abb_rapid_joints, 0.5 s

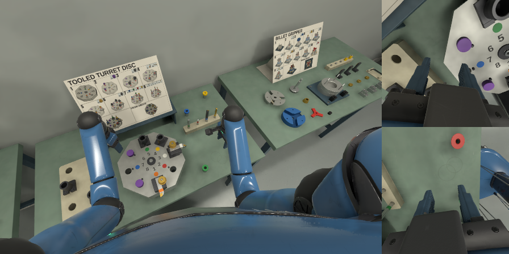R joints 5 2 110 0 -112 71, 438 -244 973, 0 0 -100, -97 -24 0, 46. L joints 8 13 98 0 -111 -39, 504 275 982, 0 -1 -100, -52 -85 1, 55. Torso joints 807. Base. Head -11 58. Camera 97 -13 1718, 52 -10 -85, -20 -98 0
T_ROB_R: MoveAbsJ [4.5,2.1,110.2,-0.1,-112.1,71.3], vmax, fine, tool0;
T_ROB_R: g_MoveTo 45.6;
T_ROB_L: MoveAbsJ [8.1,13.1,98.0,0.5,-111.2,-39.2], vmax, fine, tool0;
T_ROB_L: g_MoveTo 54.6;
Set_torso [806.6];
Set_base [0.0,0.0,0.0];
Set_head [-11.4,58.2];

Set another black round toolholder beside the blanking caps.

T_ROB_R: MoveAbsJ [4.5,2.1,110.2,-0.1,-112.1,71.4], vmax, fine, tool0;
T_ROB_L: MoveAbsJ [27.5,10.4,97.0,0.1,-107.6,-58.7], vmax, fine, tool0;
Set_base [0.0,-0.1,0.0];
Set_head [-11.3,58.2];
